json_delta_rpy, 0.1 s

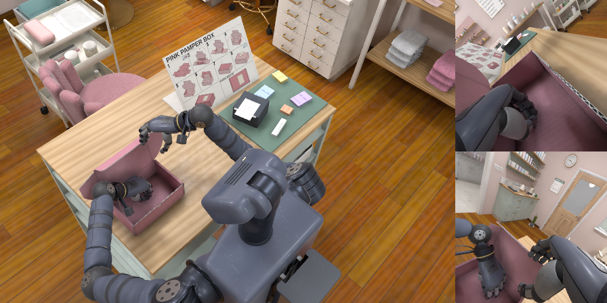R 542 -84 1118, 16 30 -94, 88 38 27, 51, tips 15 13 124, 21 80 125, 5 79 125, -13 82 122, -27 83 109. L 549 -10 855, 1 -13 -99, 3 99 -13, 0, tips 15 -43 121, 21 -56 124, 4 -58 125, -13 -61 122, -27 -63 109. Base. Camera -181 371 2233, 39 -44 -81, -72 -69 3

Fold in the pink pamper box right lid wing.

{"right": {"position": {"x": 8.2, "y": -11.6, "z": -2.7}, "rotation": {"roll": 2.4, "pitch": 3.0, "yaw": 0.8}, "grip": 0.54, "middle": {"middle_x": -0.7, "middle_y": 1.1, "middle_z": -0.3}}, "left": {"grip": 0.10}}
